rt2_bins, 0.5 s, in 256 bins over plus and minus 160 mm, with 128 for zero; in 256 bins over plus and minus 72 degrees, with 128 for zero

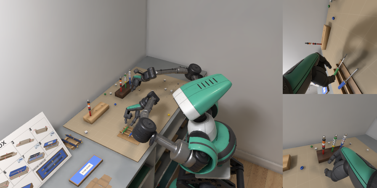R 586 -317 112, 39 27 -88, 57 -82 0, 9, tips 15 29 124, 15 62 125, 6 43 73, -10 40 65, -21 39 59. L 514 -21 65, 16 62 -77, -97 26 1, 12, tips 15 -28 125, 15 -67 126, 6 -44 74, -10 -40 66, -21 -39 60. Base. Camera 158 1044 1092, 21 -78 -58, -97 -26 1

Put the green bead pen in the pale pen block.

0 128 128 128 128 128 128 224 128 126 129 128 131 129 128 128 129 128 128 129 128 128 128 140 144 105 127 128 128 221 128 128 128 128 128 128 128 128 128 128 128 128 128 128 128 128 128 128
